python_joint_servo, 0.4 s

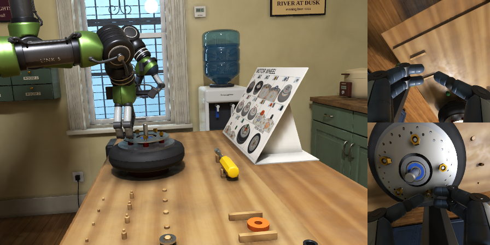R joints -22 -7 102 35 -76 115, 400 -24 109, 0 -1 -100, -10 -99 1, 14, tips 0 -16 129, 12 15 131, -12 14 130. L joints 30 -5 109 34 -83 123, 445 361 170, 0 0 -100, 87 -49 0, 16, tips 0 17 129, 12 -16 131, -12 -15 131. Torso joints 837. Base. Camera 486 -800 284, 7 98 -18, 100 -8 -4
right.servo_j([-0.388, -0.121, 1.773, 0.619, -1.330, 2.006])
right.gripper.move(0.014)
right.move_thumb(0.000, -0.016, 0.129)
right.move_index(0.012, 0.015, 0.131)
right.move_middle(-0.012, 0.014, 0.130)
left.servo_j([0.523, -0.080, 1.909, 0.589, -1.447, 2.153])
left.gripper.move(0.016)
left.move_thumb(0.000, 0.017, 0.129)
left.move_index(0.012, -0.016, 0.131)
left.move_middle(-0.012, -0.015, 0.131)
torso.move(0.837)
base.move(0.000, 0.000, 0.000)

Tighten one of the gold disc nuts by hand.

right.servo_j([-0.358, 0.006, 1.639, 0.695, -1.778, 1.442])
right.move_middle(-0.012, 0.015, 0.130)
left.move_middle(-0.012, -0.015, 0.130)
